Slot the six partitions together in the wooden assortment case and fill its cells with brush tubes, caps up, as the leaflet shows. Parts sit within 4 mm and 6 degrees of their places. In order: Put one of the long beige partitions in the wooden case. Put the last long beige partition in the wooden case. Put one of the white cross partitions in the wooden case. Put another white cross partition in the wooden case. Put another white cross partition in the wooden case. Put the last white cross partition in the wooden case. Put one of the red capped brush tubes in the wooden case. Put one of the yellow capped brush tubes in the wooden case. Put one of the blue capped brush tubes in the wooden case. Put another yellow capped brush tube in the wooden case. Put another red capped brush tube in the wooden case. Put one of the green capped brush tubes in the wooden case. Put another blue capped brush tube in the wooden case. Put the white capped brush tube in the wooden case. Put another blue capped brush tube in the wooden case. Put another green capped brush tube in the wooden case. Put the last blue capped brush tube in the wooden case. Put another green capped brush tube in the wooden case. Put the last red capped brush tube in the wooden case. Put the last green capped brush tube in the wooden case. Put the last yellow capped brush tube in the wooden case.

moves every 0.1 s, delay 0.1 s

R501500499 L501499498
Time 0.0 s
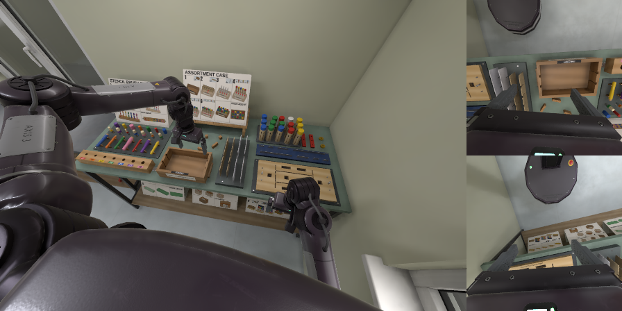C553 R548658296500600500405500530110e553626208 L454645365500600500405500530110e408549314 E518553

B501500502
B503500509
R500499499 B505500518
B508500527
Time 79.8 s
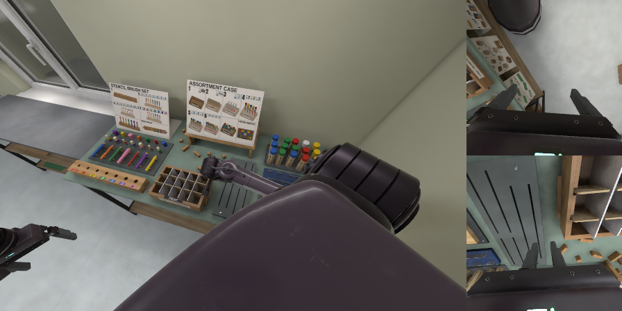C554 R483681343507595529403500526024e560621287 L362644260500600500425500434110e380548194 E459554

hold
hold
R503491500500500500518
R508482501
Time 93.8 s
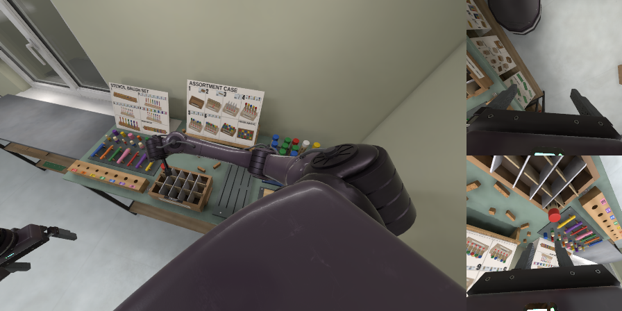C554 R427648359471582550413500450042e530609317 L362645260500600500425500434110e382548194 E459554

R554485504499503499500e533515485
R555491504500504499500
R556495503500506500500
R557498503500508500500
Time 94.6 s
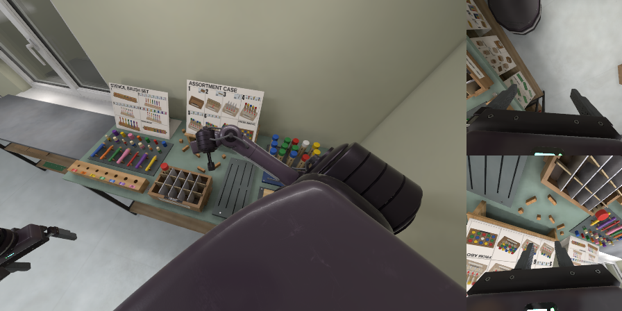C554 R475643363481582554405499467042e561618297 L362645260500600500425500434110e381548194 E459554

R556500504500508499500
R556501504500509499500
R556501505500509500500e518499476
R556501505500509500500e514499476
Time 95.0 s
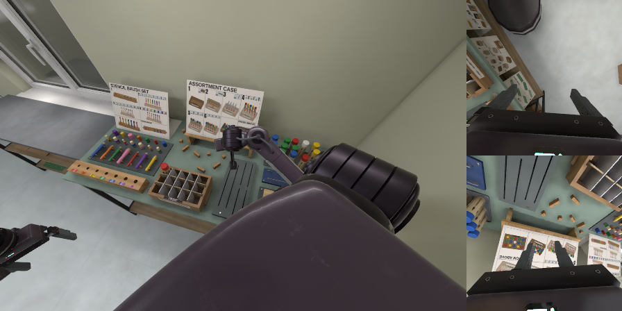C554 R499643366488582556402500479042e571618284 L362645260500600500425500434110e381548194 E459554

R556500506500509500500e510499474
R556500506500508500500e505499475
R556500506500508499500e503499479
R556500506500509499500e501499483
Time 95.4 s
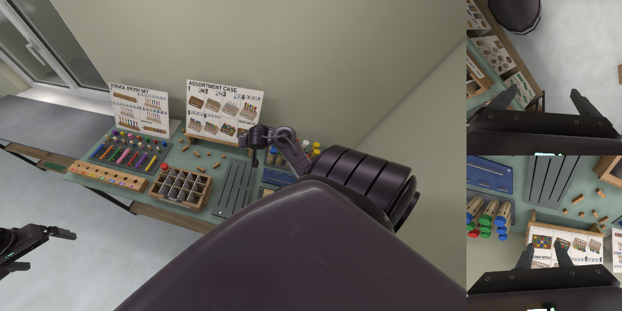C554 R523643369495582556400500492042e574618272 L362644261500600500425500434110e381548194 E459554

R555499507500509500500e500499488
R555500507500508500500e501498491
R556500507500508500500e503498495
R556500507500509499500e505497499
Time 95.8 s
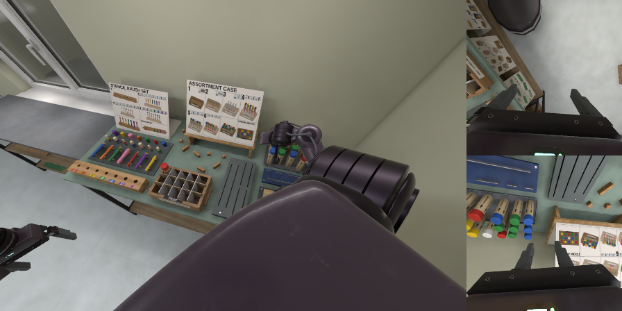C554 R545643372501583556400500503042e575617267 L361645261500600500425500434110e381548195 E459554

R555500508500509499500e507496502
R555499508500508500500e509495504
R555499508500508500500e510494505
R554500508500508500500e511493505
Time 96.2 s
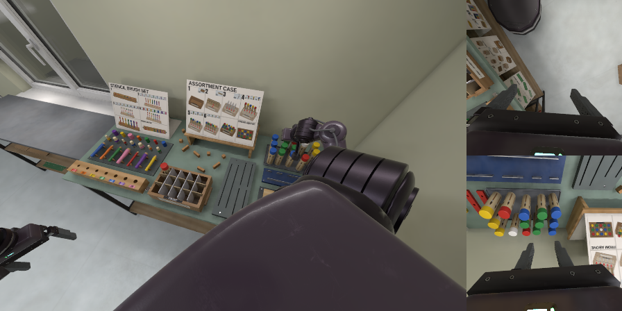C554 R572643376509583555401500517042e579615267 L361644261500600500425500434110e381548195 E459554

R554502508500507500500
R554506508500505499500
R553509508500504499500
R550515508
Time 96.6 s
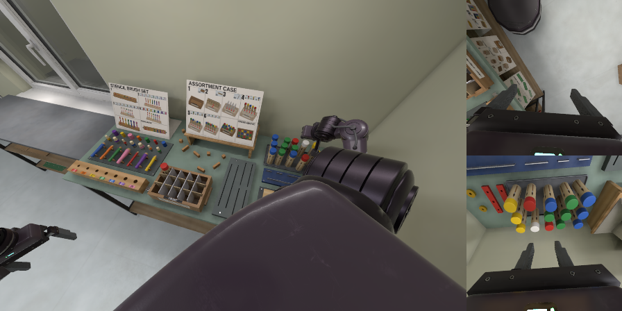C554 R596646380514583554403500525042e584612269 L361645261500600500425500434110e381548195 E459554

R547522507
R540531506
R531538504
R520539502
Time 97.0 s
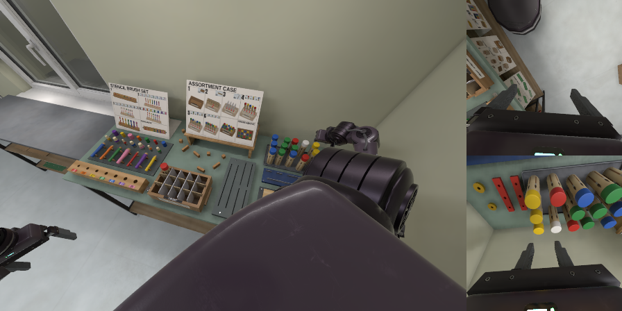C554 R612657384514583554403500526042e588609270 L361645261500600500425500434110e380548195 E459554

R510534500
R503522499
R500512498
R499505498
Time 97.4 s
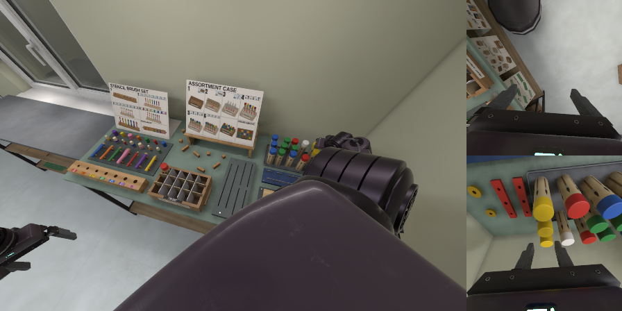C554 R616670384515583554403500526042e588609271 L361645261500600500425500434110e380548195 E459554

hold
hold
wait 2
R498499498
hold
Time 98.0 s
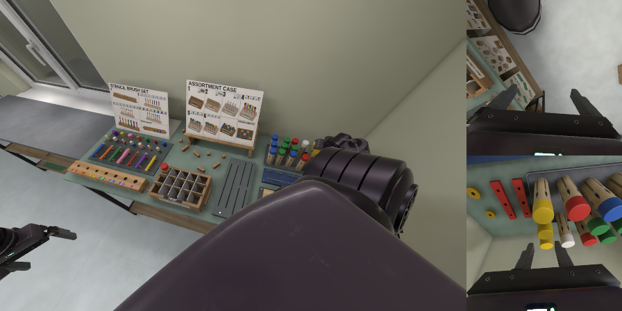C554 R616671384515583554403500526042e588609271 L361645261500600500425500434110e380548195 E459554

hold
hold
R498506499
R497512499501500500500
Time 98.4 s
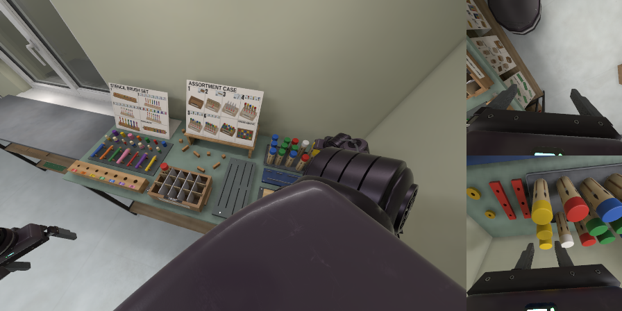C554 R615672384515583554403500526042e587609271 L361645261500600500425500434110e380548195 E459554

R498515499
R499516499
R499513499
R500507499
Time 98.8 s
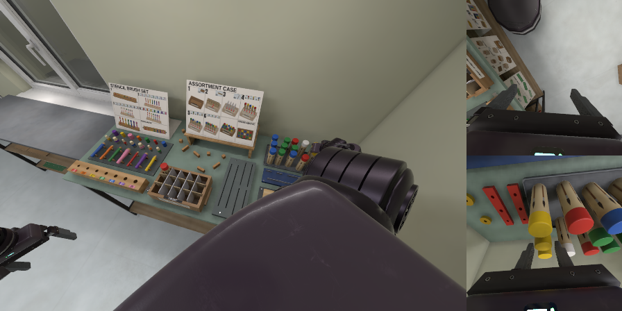C554 R615679384515582555403500526042e586610271 L361645261500600500425500434110e380548195 E459554

R500503498
hold
hold
R501498499500500500489
hold
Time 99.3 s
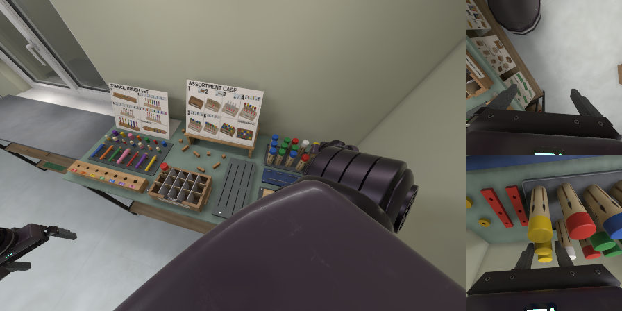C554 R615680384515582555403500526042e586610271 L361645261500600500425500434110e380548195 E459554

hold
R500500499
hold
hold
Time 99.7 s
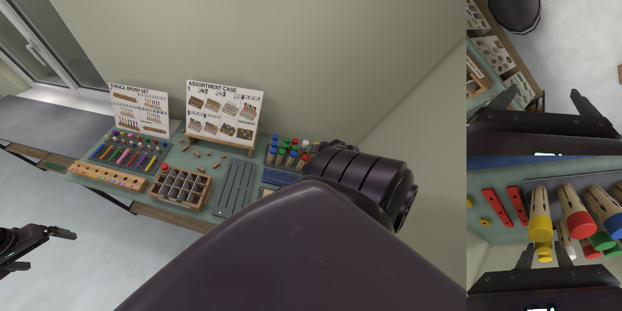C554 R615680384515582555403500526036e586610271 L361645261500600500425500434110e380548195 E459554

R500499499
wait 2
R500491499
R500480499
R500466499
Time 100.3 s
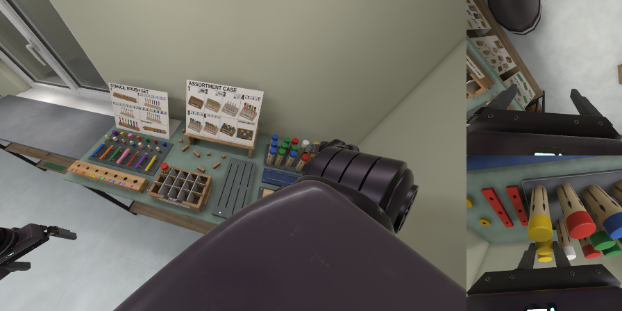C554 R615677384515582555403500526035e586610271 L361645261500600500425500434110e380548194 E459554

R500455499
R497448499e507494501
R492448499
R479454499
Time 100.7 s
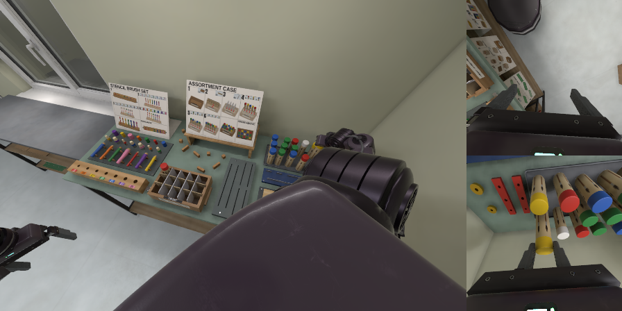C554 R614657384515582555403500526035e589608270 L361645261500600500425500434110e380548195 E459554

R464463499
R453475499500499500500
R447486499500498501500
R445493498500496501500
